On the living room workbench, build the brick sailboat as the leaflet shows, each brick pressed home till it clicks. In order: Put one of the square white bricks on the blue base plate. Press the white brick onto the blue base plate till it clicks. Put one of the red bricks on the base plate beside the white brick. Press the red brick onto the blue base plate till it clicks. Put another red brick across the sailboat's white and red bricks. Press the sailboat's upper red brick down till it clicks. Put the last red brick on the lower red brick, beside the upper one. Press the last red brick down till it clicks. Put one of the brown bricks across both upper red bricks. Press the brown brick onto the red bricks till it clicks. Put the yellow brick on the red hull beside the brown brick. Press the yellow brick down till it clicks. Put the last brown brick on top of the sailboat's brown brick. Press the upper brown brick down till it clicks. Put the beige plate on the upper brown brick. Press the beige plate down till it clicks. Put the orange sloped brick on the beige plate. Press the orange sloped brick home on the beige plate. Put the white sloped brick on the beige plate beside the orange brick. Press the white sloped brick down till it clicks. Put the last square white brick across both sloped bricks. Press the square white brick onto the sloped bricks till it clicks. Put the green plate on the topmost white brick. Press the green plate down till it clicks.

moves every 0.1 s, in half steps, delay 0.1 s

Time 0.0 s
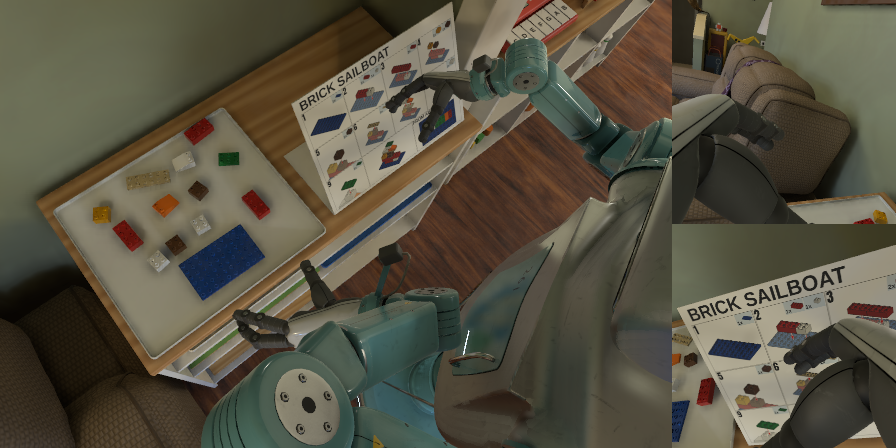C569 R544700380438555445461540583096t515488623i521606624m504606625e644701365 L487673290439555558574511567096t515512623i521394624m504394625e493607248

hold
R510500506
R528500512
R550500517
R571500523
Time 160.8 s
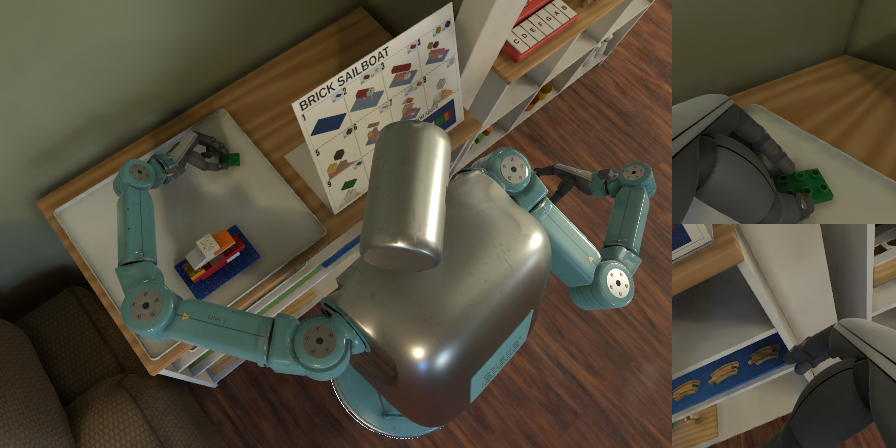C569 R637774377425555464485540591096t515488623i521606624m504606625e645737310 L448759389576564507510500400011t515472624i515436626m506456574e431725292

Lt500494499i501508498m500500498
Lt500492498i501510498m500500497
Lt500492498i501510498m500500497
Lt500493498i502510497m500500497
Lt500492497i502511496m500500497
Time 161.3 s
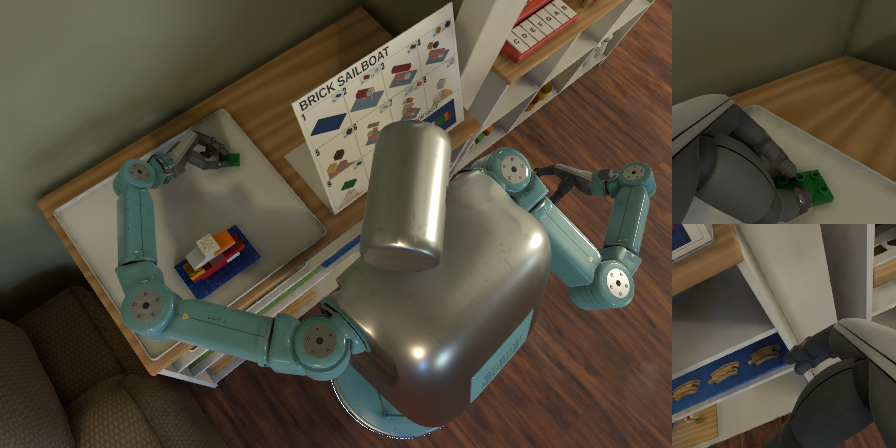C569 R637774377425555464485540591096t515488623i521606624m504606625e645737310 L448759389576564508510500400006t516469624i516440626m506456571e431725292

Lt500491497m500500497
Lt500490497i501512495m500500497
Lm500500497
L500498500i502512496m500500497
L500484500
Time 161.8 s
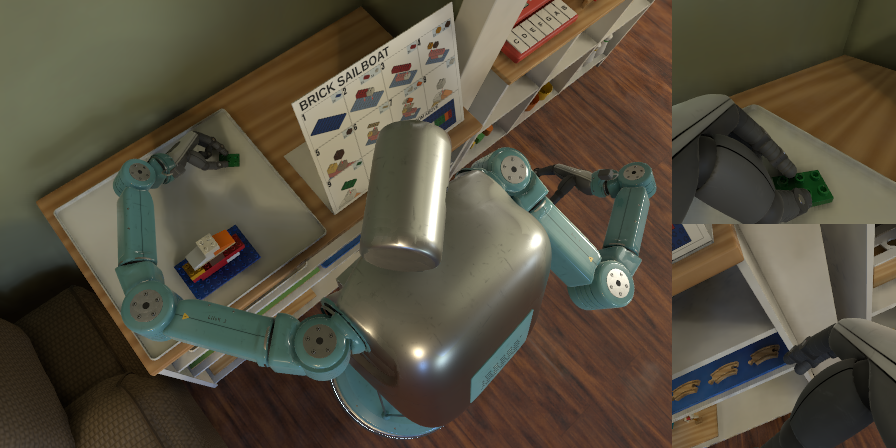C569 R637774377425555464485540591096t515488623i521606624m504606625e645737310 L448759389576564507509500400007t516469624i516439625m506456567e431725292

L499462496t500492498i501510497m500500497
L500444474500490500500t500496499i500506498e491464455
L499440447500478500500t500497500i500505499m500499499e486456413
L501436423500472498500e491456384
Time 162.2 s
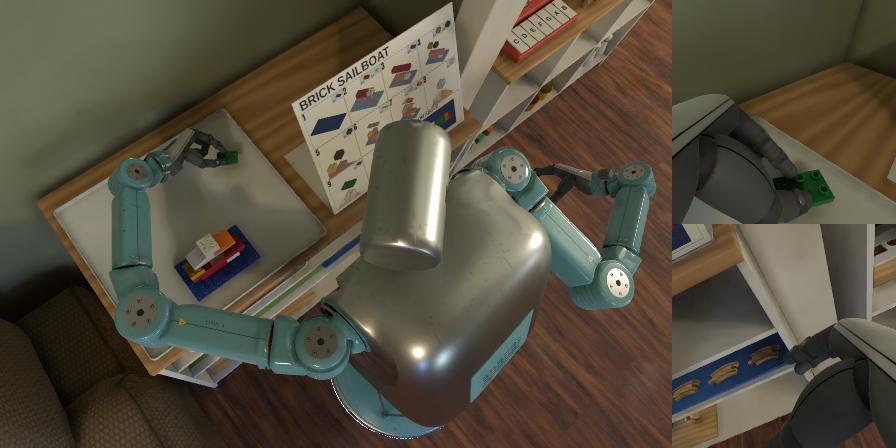C569 R637774377425555464485540591096t515488623i521606624m504606625e645737310 L448751385576565511514500401007t516470624i516440625m506456563e430721289

L503438408500474498500t500496499m500500501
L502436400500476500500t500494498i501506498
L503440396500476500500t500493498i501507497m500499500
L503444396500478498500t500492498i501509497m500499499
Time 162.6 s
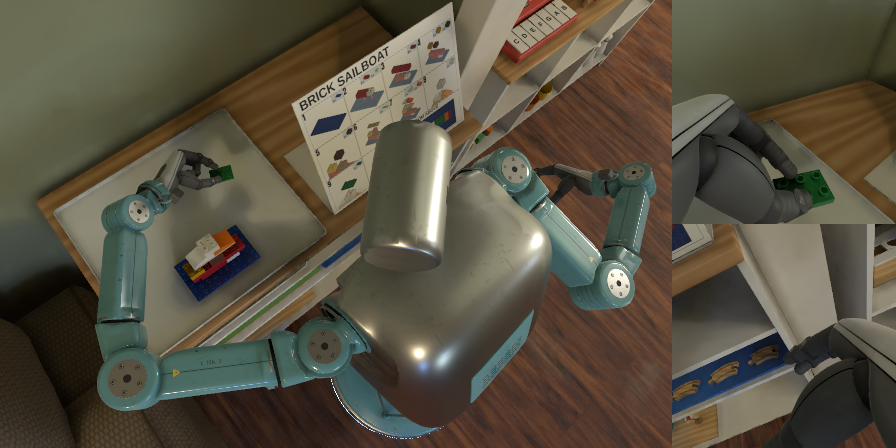C569 R637774377425555464485540591096t515488623i521606624m504606625e645737310 L448737367572564526534500406007t515470624i516441625m506456564e430713263

L503446396500478498500t501490497i502510496
L503448394500478500500t501489497i502511496
L503450394500476500500
L503456396498474498500
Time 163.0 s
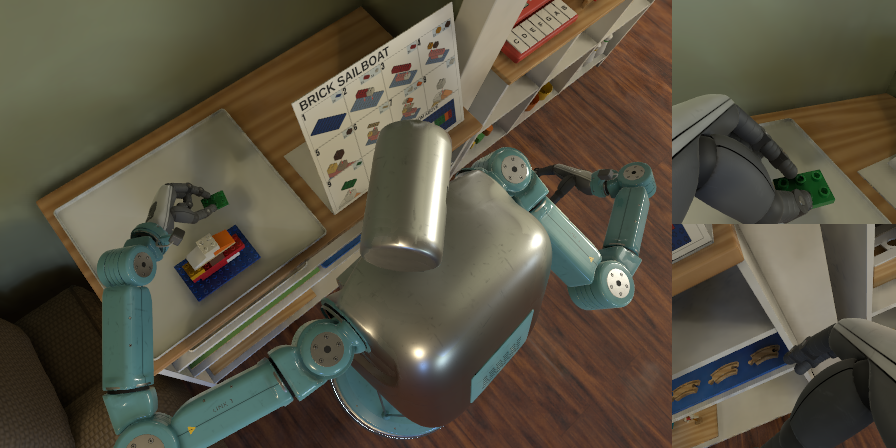C569 R637774377425555464485540591096t515488623i521606624m504606625e645737310 L448726345566564539550501413008t515471624i516441625m506455563e439712238

L502466404498472498500
L502488429500478500500e557528438
L501508455500486500500e540526461
L499522480t501491497i501509497
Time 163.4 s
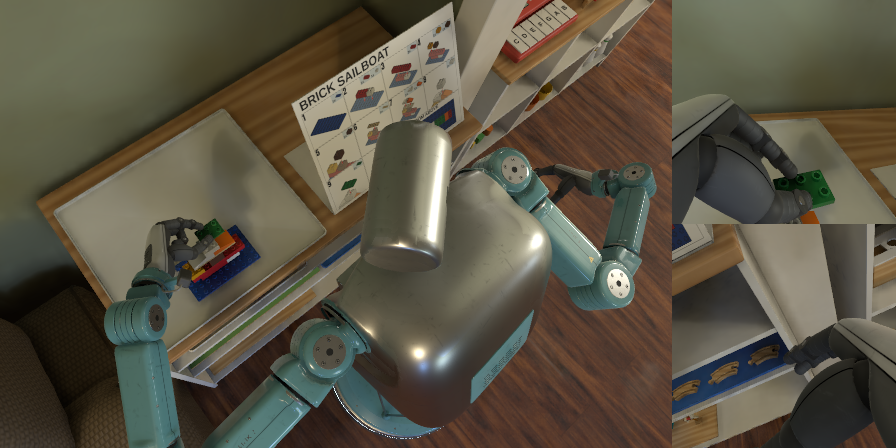C569 R637774377425555464485540591096t515488623i521606624m504606625e645737310 L448721328558564550565501424008t515471624i516441625m506455563e453717220

L499524494t500495499i500505499
L500518500t500496499i500504499
Lm500501501
hold
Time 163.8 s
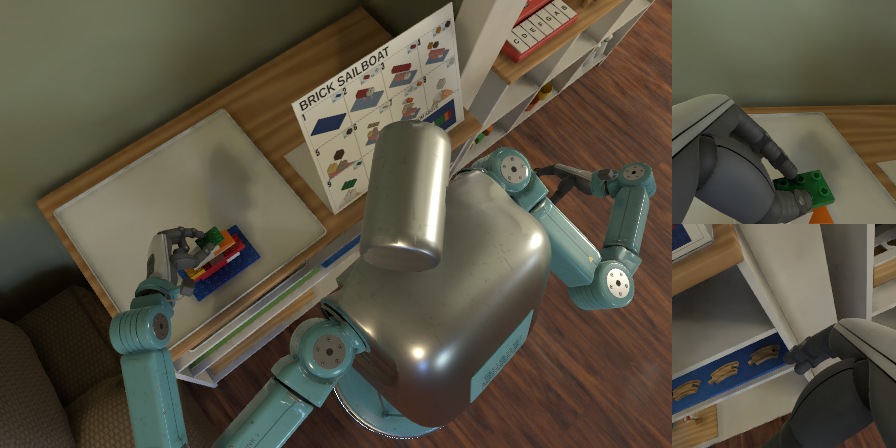C569 R637774377425555464485540591096t515488623i521606624m504606625e645737310 L448725326558564551566500425008t515471624i516441625m506455563e457719218

Lm500501502
L500500500
L498500500494500501500
L499498504486502502500
L497498507484504503500
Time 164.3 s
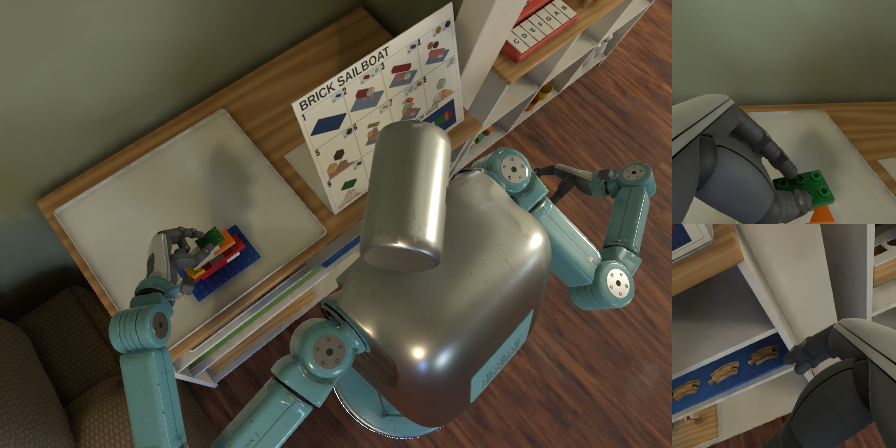C569 R637774377425555464485540591096t515488623i521606624m504606625e645737310 L448725326558566548565498424007t515471624i516441625m506456565e456719218

L498502502
L500504500
L500506500
hold
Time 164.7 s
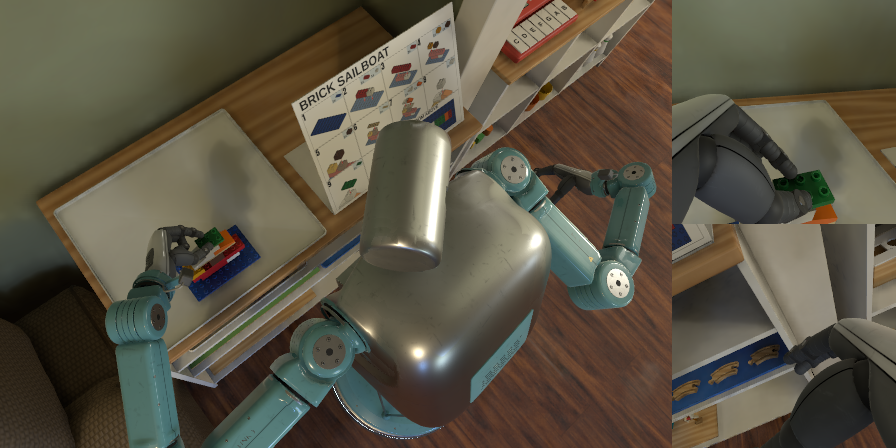C569 R637774377425555464485540591096t515488623i521606624m504606625e645737310 L448725327558569544564495424007t515471624i516441625m506456565e453717221

L500504500
Lt500495499
hold
L500502500t500494498i501506498m500499499
Lt500493498
Lt500496499i501502499m500500502
Lt500501500i500495500m500499504
Lt499505500i499490500m500501505
